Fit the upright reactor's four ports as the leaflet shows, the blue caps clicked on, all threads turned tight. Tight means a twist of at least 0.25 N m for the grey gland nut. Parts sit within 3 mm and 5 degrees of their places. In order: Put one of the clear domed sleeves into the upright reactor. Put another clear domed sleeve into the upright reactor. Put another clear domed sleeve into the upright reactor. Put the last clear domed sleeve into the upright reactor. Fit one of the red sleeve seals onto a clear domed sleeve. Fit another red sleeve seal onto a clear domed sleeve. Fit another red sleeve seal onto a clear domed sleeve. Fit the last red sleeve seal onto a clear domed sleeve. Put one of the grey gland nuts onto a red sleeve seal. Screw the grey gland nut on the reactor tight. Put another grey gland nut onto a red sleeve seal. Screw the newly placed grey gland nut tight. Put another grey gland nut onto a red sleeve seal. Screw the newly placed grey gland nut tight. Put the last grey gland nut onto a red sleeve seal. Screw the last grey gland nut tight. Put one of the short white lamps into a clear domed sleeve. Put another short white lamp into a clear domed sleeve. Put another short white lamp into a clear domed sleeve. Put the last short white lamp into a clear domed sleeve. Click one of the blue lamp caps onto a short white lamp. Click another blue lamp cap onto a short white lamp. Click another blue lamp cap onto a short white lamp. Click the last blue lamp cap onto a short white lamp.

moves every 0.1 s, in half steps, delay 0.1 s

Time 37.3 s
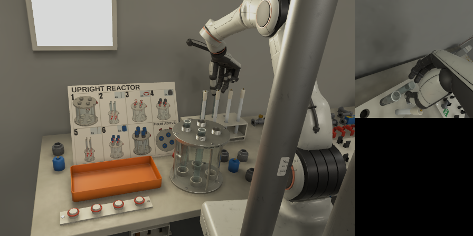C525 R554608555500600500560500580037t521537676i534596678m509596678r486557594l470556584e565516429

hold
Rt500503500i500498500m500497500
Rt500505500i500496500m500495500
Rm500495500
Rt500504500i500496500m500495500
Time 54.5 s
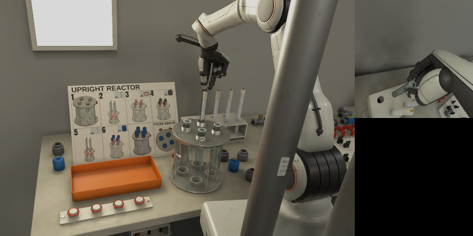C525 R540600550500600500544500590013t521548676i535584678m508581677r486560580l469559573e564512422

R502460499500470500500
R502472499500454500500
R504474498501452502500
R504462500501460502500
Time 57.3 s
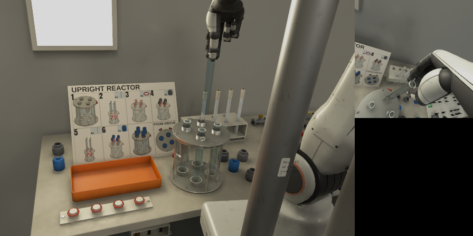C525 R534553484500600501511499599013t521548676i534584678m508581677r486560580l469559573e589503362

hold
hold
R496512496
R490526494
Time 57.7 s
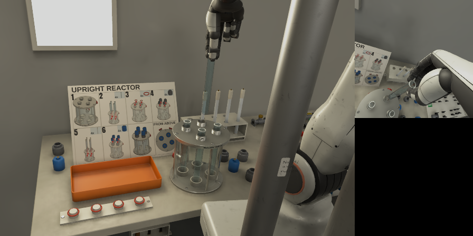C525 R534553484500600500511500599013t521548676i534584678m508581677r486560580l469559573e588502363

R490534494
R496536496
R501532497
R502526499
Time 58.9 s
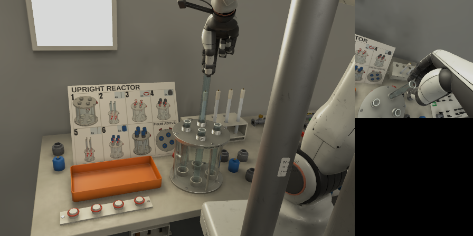C525 R532569483500600500511500599013t521548676i533584678m508581677r486560580l469559573e589503362

R500566496
R500570496
R500574496
R500578496
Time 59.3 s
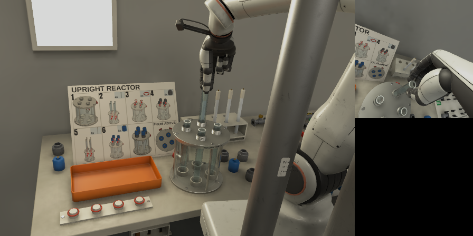C525 R532584482500600500511500599013t521548676i533584678m508581677r486560580l469559573e589502363

R501582497
R501578497
R501566497
R499548498
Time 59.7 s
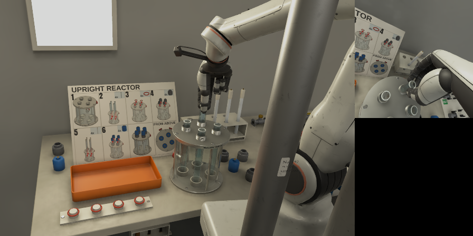C525 R532601482500600500512500599013t521548676i533584678m508581677r486560580l469559573e586501367

R499534498
R501526497
R501524497
R498514496
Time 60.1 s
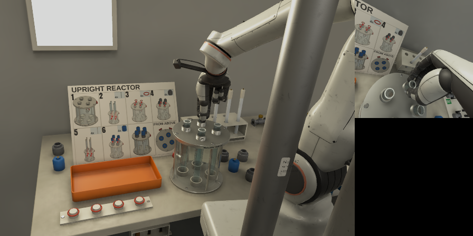C525 R532607482500600500512500599013t521548676i533584678m508581677r486560580l469559573e585501369

hold
hold
R499500498t502520494i498487496m500492497
R499498498498498501500t501507498i499495499m500497499
R499498498498496501500t500499500i500501500m500501500
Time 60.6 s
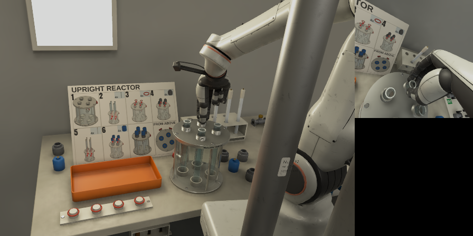C525 R532608482500600500511500599013t521548676i534584678m508581677r486560580l469559573e585501370

Ri499501500m500501500
Rt500498500i500501500m500502500
Rt500498500i500502500m500502500
Rt500495500i500504499m500507500r500499502l500499502
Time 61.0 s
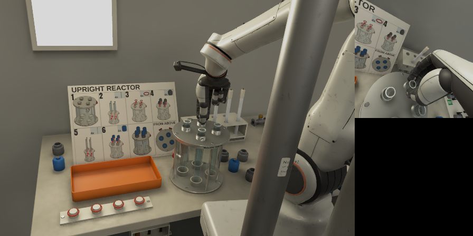C525 R532608482500600500510500600018t520546676i534587678m508584677r486560580l469559573e585501370

Rt501496500i499505499m501508500r500498506l501498505
Rm501508500r500498505l500498504
R502498499i500501501m502506501r500498509l501498507
Rm501501501l501499506
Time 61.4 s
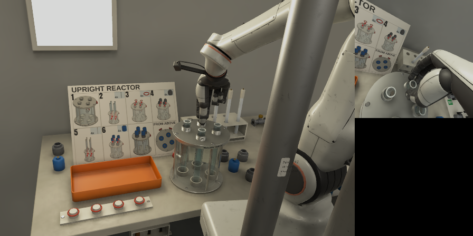C525 R532608482500600500510500600029t521542676i533592678m509592677r486558585l469557577e585501369

Rm500498500r500499506l501499506
R502492499t500494501i500505500m499503500r500500503
R499474498500510500500t500492501i500508500m500506500r500500502
R495454494500522500500
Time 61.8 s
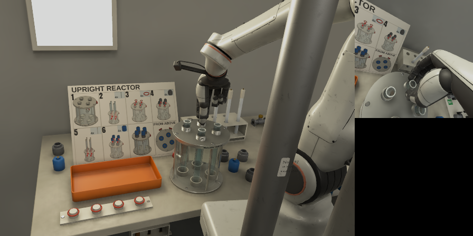C525 R532607482500600500511500599034t521539677i534594678m509595678r486557593l470555584e585501369

R484436481500536500500m500503500
R470434466500548500500
R449460447499554498500
R436492434497552499500
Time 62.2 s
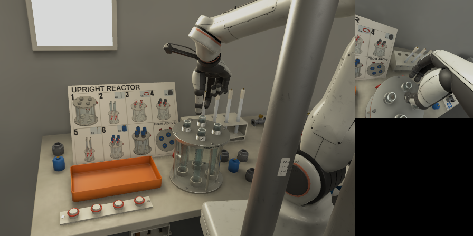C525 R528595478499600501535499594044t521534677i534599679m509599678r486557593l470555584e587501370

R430516427497546499500
R433530428496540500500
R432536427496540500500
R432536427496540500500
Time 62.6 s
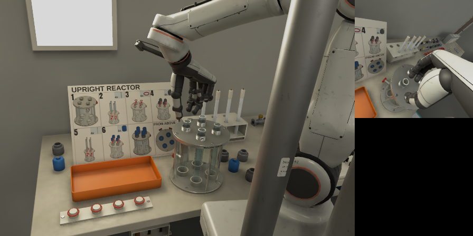C525 R512598461500600501569499572044t521534677i534599679m509599678r486557593l470555584e574500382

R435538427496540500500
R437544431496542502500
R439554432496544502500
R444562436496544502500
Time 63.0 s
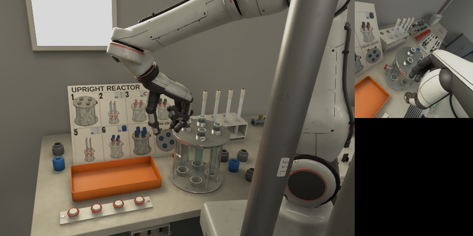C525 R497607445500600502589499546044t521534677i534599679m509599678r486557593l470555584e556503389

R453572445496546502500
R459580453496548502500
R465590461497548504500
R474594470497546504500
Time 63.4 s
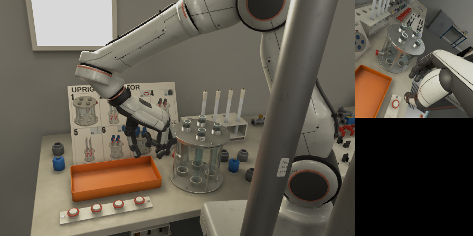C525 R487623434501600501599499512044t521534677i534599679m509599678r486557593l470555584e538511394

R486596480497544504500
R492588488497538504500
R496570493497528504500
R501544497497518504500
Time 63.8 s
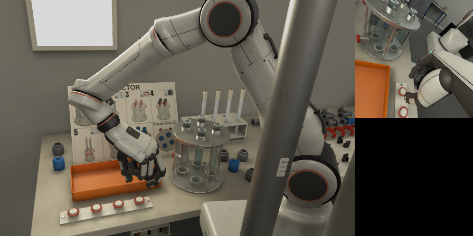C525 R483643430501600501598499481044t521534677i534599679m509599678r486557593l470555584e527520400

R504520500
R502504499499502503500
hold
R502500499
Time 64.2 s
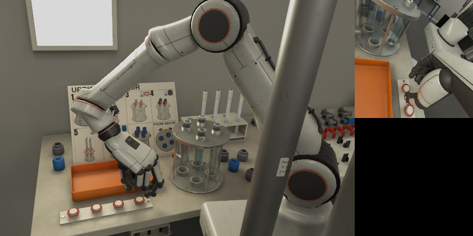C525 R483647429500600500597500475044t521534677i534599679m509599678r486557593l470555584e526520401

R504504498
R504514498
R504524498
R502532499
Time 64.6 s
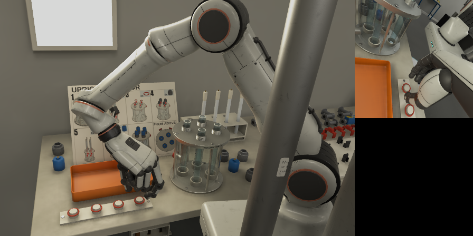C525 R483649429500600500597500476044t521534677i534599679m509599678r486557593l470555584e525521402

R501534497
R502528499
R504520498
R502510499
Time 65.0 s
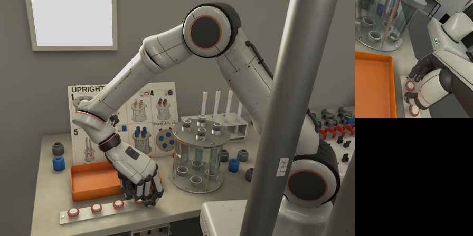C525 R483656429500600500597500476044t521534677i534599679m509599678r486557593l470555584e522524403

hold
hold
Rt500506500i500494500m500496500
Rt500507500m500495500
Ri500493500m500495500
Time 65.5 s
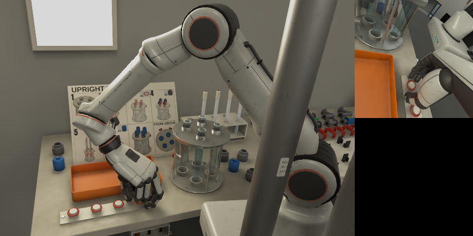C525 R483657429500600500597500476037t521538677i534596679m509596678r486557593l470555584e522524403

Rt500506500i500493500m500495500
Rm500495500
Rt500504499i500496499m500498500r500500499l500500499
Rt500504498m500499499r500501496l500501497
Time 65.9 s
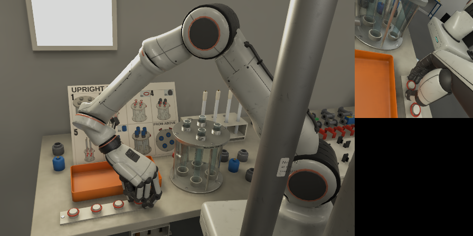C525 R483657429500600500597500476027t521542677i534591679m509591678r486557593l470555584e522524403

Rt500505499i499496499m500498500r500500496l501501496
Rt501505499m500498499r500500496
Rr500501497l501500498
Rt501505499l500500498
